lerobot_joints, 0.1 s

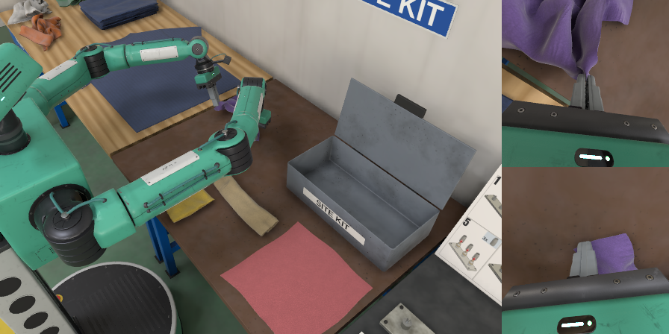R joints 93 5 -106 51 -78 79 21, 745 -16 14, 0 0 -100, -41 91 0, 0. L joints 82 35 -78 70 101 -81 -25, 726 183 61, -1 -41 -91, -85 -48 22, 3. Torso joints 515. Base. Camera 48 -903 1012, 42 56 -71, 78 -62 -2
{"right_j1.pos": 92.6, "right_j2.pos": 4.7, "right_j3.pos": -105.5, "right_j4.pos": 51.4, "right_j5.pos": -78.4, "right_j6.pos": 79.4, "right_j7.pos": 21.5, "right_grip.pos": 0, "left_j1.pos": 81.6, "left_j2.pos": 34.6, "left_j3.pos": -77.9, "left_j4.pos": 70.3, "left_j5.pos": 101.0, "left_j6.pos": -80.8, "left_j7.pos": -24.8, "left_grip.pos": 2, "t1.pos": 514.5, "forward.pos": 0.0, "left.pos": 0.0, "turn_left.pos": 0.0}

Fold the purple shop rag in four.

{"right_j1.pos": 92.7, "right_j2.pos": 6.5, "right_j3.pos": -105.7, "right_j4.pos": 53.5, "right_j5.pos": -78.6, "right_j6.pos": 79.2, "right_j7.pos": 21.7, "right_grip.pos": 0, "left_j1.pos": 81.6, "left_j2.pos": 34.6, "left_j3.pos": -77.9, "left_j4.pos": 70.2, "left_j5.pos": 101.0, "left_j6.pos": -80.8, "left_j7.pos": -24.8, "left_grip.pos": 5, "t1.pos": 514.3, "forward.pos": 0.0, "left.pos": -0.2, "turn_left.pos": 0.0}
